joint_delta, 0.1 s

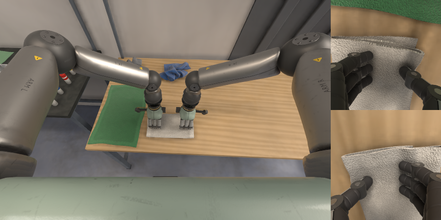R joints 92 21 -125 99 -56 -4 -10, 478 -109 827, 0 0 -100, -100 5 0, 42, tips 0 -31 145, 23 29 147, 0 29 146, -23 29 147. L joints 92 11 -124 94 -56 0 -11, 481 52 827, -1 0 -100, 100 -5 -1, 42, tips 0 31 145, 23 -29 146, 0 -29 147, -23 -29 147. Torso joints 786. Base. Head 0 57. Camera 125 0 1499, 54 0 -84, 0 -100 0

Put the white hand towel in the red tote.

R498500499499501498499496t500503500i500497500m500497500r500497500 L499499499499501499500496t500496500i500503500m500502500r500503500 B500500500
